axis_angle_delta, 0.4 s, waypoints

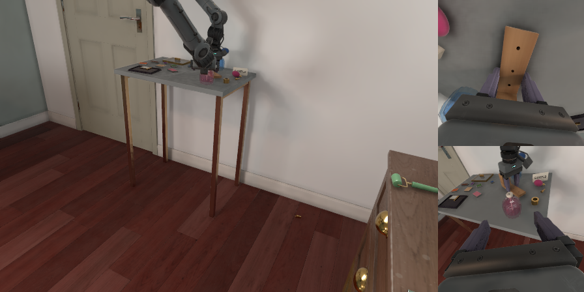R 435 15 913, 8 91 -41, 100 -9 0, 94. L 477 320 821, -6 12 -99, -90 -43 0, 47. Base. Camera 388 -1395 1245, 8 88 -46, 100 -6 6

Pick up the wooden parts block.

right position: 0.0 0.0 0.0
left position: 0.0 0.0 0.9; rotation: 0.87 0.48 0.10 0.2; gripper: 3.9
base: 0.0 0.0 0.0
